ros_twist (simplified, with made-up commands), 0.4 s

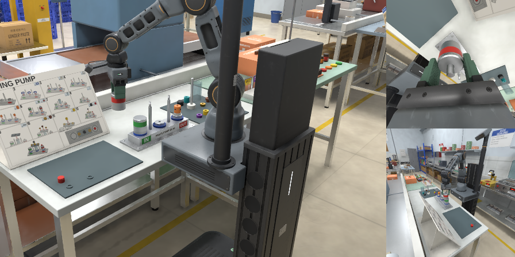R 424 179 207, 0 1 -100, 89 -45 0, 51. Base. Camera -704 1056 730, 59 -69 -43, -75 -66 4

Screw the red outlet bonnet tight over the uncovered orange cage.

twist: {linear: {x: -0.037, y: -0.214, z: 0.148}, angular: {x: 0.00, y: -0.01, z: 1.26}}
gripper: {position: 0.040}
cmd_vel: {linear: {x: 0.000, y: 0.000}, angular: {z: 0.000}}
